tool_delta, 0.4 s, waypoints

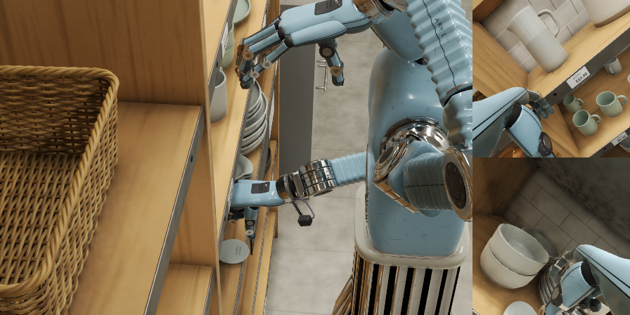R -53 1244 1267, -21 98 2, -97 -21 10, 56, tips 16 35 129, 16 146 128, 7 69 82, -10 63 71, -21 61 63. L 66 650 983, 0 100 0, 99 0 -13, 108, tips 16 -23 126, 25 -155 127, 7 -155 127, -11 -156 122, -28 -156 103. Camera 1325, -2 63 77, 100 3 0

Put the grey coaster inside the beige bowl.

R501475577494499503506t500495498i500503500m500500500r500500500l501500500 L500500500
